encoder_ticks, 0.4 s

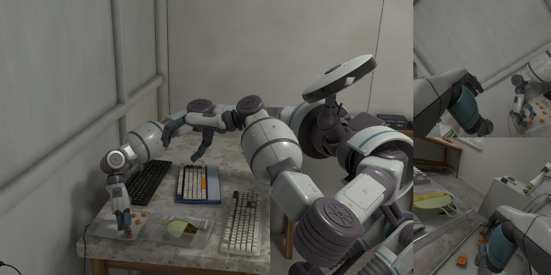R joints -55 141 76 70 132 -62 -61, 846 -172 18, -14 2 -99, 16 99 0, 12, tips 24 36 133, 26 81 135, 8 54 93. L joints 127 43 -66 132 44 -80 67, 677 -2 384, 49 -19 -85, -80 30 -52, 77, tips 21 -9 153, 30 -107 154, 6 -107 154. Torso joints 289. Base. Camera 925 1209 873, -25 -91 -34, -97 26 1
1427,3656,2912,2844,3551,1345,1351,12,24,36,133,26,81,135,8,54,93,3494,2536,1298,3555,2554,1133,2809,77,21,-9,153,30,-107,154,6,-107,154,289,0,0,2048

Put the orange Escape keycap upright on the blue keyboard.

1426,3656,2912,2844,3551,1345,1350,9,24,38,133,26,77,135,8,54,93,3494,2536,1298,3555,2554,1133,2809,78,22,-9,153,30,-107,154,6,-107,154,289,0,0,2048
